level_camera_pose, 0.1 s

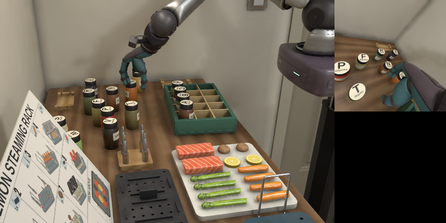R -105 425 1122, 1 100 0, -78 1 63, 57, tips 15 11 124, 24 82 126, 6 83 126, -10 40 65, -22 39 59. Base. Camera 1408, 0 43 90, 100 -1 0
R474606530501600500422501563057t500500500i500500500m500500500r500500500l500500500 B500500500

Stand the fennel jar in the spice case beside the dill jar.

R458608522500600500419500559057i500501500r500500501l501500501
